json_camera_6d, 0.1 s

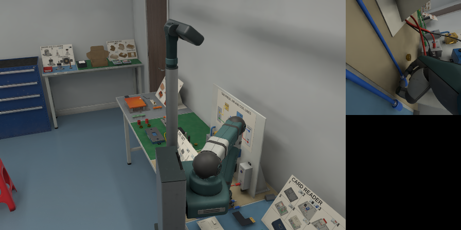R 343 507 1723, 56 71 42, -12 -44 89, 2, tips 18 34 105, 18 60 107, 7 44 64. Base. Camera 2063, 0 -90 -44
{"arm": {"position": [0.343, 0.507, 1.723], "rotation": [-0.817, 0.554, 0.160, -0.121, -0.436, 0.892], "gripper": 0.002, "thumb": [0.018, 0.034, 0.105], "index": [0.018, 0.060, 0.107], "middle": [0.007, 0.044, 0.064]}, "base": [0.000, 0.000, 0.000]}

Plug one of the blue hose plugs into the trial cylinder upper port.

{"arm": {"position": [0.341, 0.490, 1.715], "rotation": [-0.805, 0.578, 0.134, -0.147, -0.414, 0.898], "gripper": 0.000, "thumb": [0.019, 0.046, 0.099], "index": [0.021, 0.046, 0.099], "middle": [0.007, 0.044, 0.063]}, "base": [0.000, 0.000, 0.000]}
